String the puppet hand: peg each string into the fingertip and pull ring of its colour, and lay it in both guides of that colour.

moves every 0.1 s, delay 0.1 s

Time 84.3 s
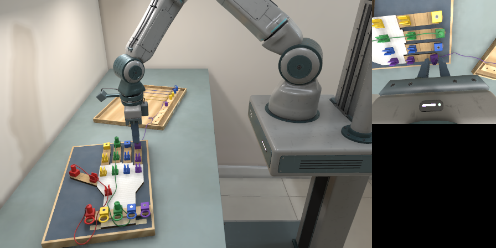C529 R460623451500600500483500599024e513503483

hold
hold
R501503500
R500508500
R500511500
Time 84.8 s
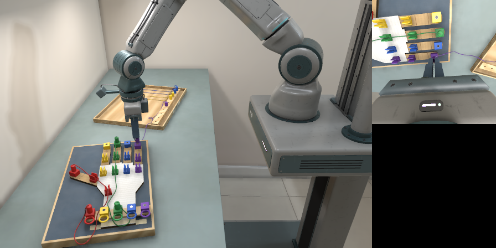C529 R460623451500600500484500599005e514502484

R500509500
R501511500
R501514500
R501514500
hold
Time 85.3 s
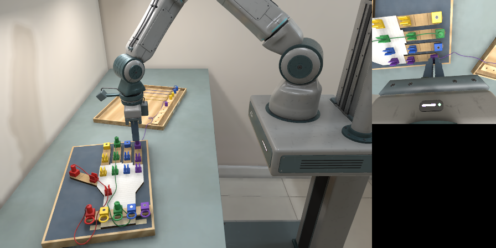C529 R460625451499600500484500599005e513504484

hold
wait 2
R501513501
R501515501
hold
hold
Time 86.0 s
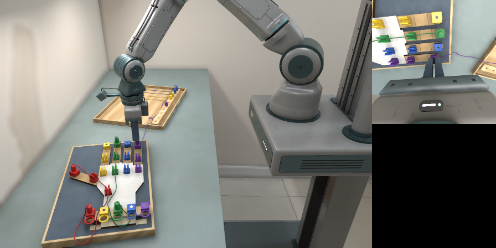C529 R460625451499600500484500599005e512504484

R501504500
R501494501
R502486506
R504482513500500500504
R507482529500502500500e518488518
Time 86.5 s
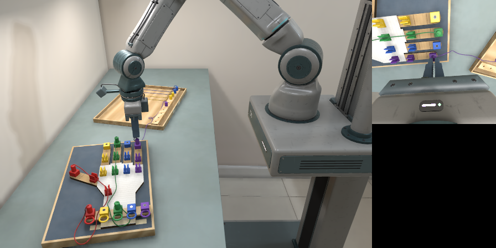C529 R460621453500600500484500599005e515502484

R510485545500505500503e523488525
R513491557500507500500
R514499561500508500503
R514503563500509500500
R514504564500509500503
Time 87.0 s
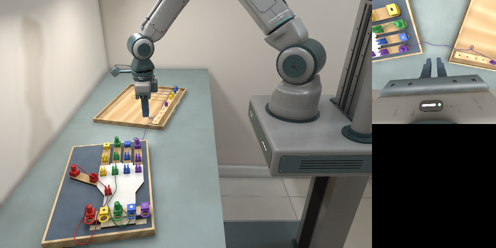C529 R466616479500600500494500600014e526496496

R515503565500509500500e520503529
R514503564500509500503e520505529
R514503564500510500500e518506527
R515504563500510499503e516508525
R514505560501509500500e515510523
